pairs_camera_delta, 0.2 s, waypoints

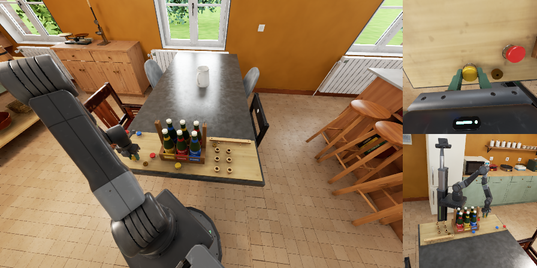R -414 147 830, 0 67 74, 99 8 -7, 34. Base. Head -49 48. Camera 764, 0 -67 -74

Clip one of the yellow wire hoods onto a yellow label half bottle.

position x=+36 y=-60 z=-63 rotation rx=+0.2 ry=+0.2 rz=-0.3 grip=-13 | base forward=+1 left=+0 turn_left=+0.0 | head pan=+0.1 tilt=-0.1
